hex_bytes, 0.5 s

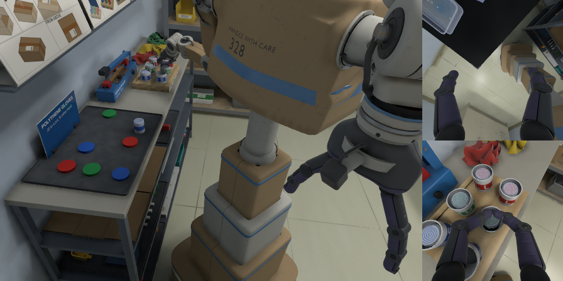R -199 631 1433, -30 71 64, 91 0 43, 1, tips 0 -9 145, 0 8 145. L 183 303 233, 0 100 0, -63 0 78, 126, tips 0 75 146, 0 -74 147. Base. Camera 722, 4 62 79, 100 -6 0

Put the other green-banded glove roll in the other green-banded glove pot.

7F97FC80B800800800F28800800800800800800800800800800800800000800800800800800800800800800
